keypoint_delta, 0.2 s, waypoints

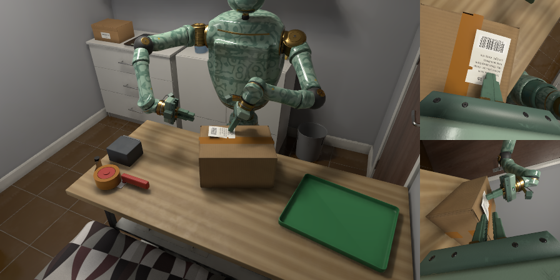R -98 705 1123, 94 17 -29, 16 -99 -6, 12. L 74 739 1076, -44 90 1, 3 0 100, 0. Base. Camera 919, -1 60 80, 100 2 0

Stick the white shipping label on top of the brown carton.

R482488513500500502500500502 L499508498503501508502501499 B500500500
